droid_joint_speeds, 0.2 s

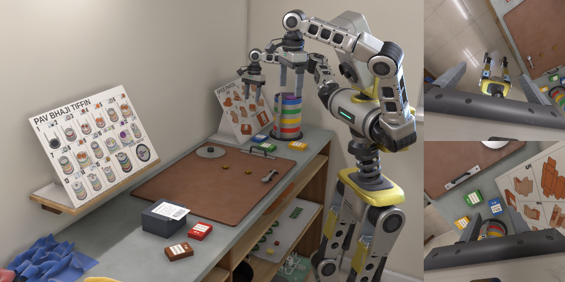R joints 55 111 -53 83 105 -93 -55, 250 -629 237, 7 4 -100, 52 -86 0, 55. L joints 158 13 -130 67 -26 106 -141, 389 109 507, 0 0 -100, 0 -100 0, 110. Torso joints 478. Base. Camera 1001 1452 928, -24 -89 -38, -97 26 0

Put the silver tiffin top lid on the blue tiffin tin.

[-0.23, -0.62, 0.24, -0.10, -0.36, 0.05, 0.45, 0.50, 0.00, 0.00, 0.00, -0.01, 0.00, 0.00, 0.00, 0.00, 0.000, 0.000, 0.000, 0.00]
